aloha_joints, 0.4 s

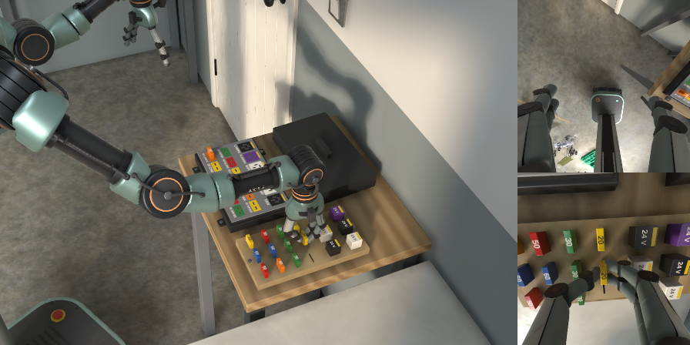R joints 27 39 52 34 -82 4, 504 -583 29, 4 -3 -100, 89 -45 5, 2, tips 0 -10 145, 12 9 146, -12 9 146. L joints 48 -20 62 -14 -111 100, 617 69 195, 0 0 -100, 0 -100 0, 126, tips 0 75 145, 12 -74 147, -12 -74 147. Torso joints 856. Base. Camera -318 -1155 1243, 53 46 -71, 66 -75 1
[0.839, -0.344, 1.079, -0.244, -1.937, 1.742, 1.00, 0.000, 0.075, 0.145, 0.012, -0.074, 0.147, -0.012, -0.074, 0.147, 0.466, 0.677, 0.902, 0.589, -1.438, 0.066, 0.02, 0.000, -0.010, 0.145, 0.012, 0.009, 0.146, -0.012, 0.009, 0.146, 0.856, 0.000, 0.000, 0.000]

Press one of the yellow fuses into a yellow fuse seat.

[0.839, -0.342, 1.078, -0.242, -1.937, 1.742, 1.00, 0.000, 0.075, 0.145, 0.012, -0.074, 0.147, -0.012, -0.074, 0.147, 0.371, 0.689, 1.224, 0.623, -1.606, 0.246, 0.00, 0.000, 0.029, 0.113, 0.012, -0.025, 0.125, -0.012, -0.025, 0.125, 0.856, 0.000, 0.000, 0.000]
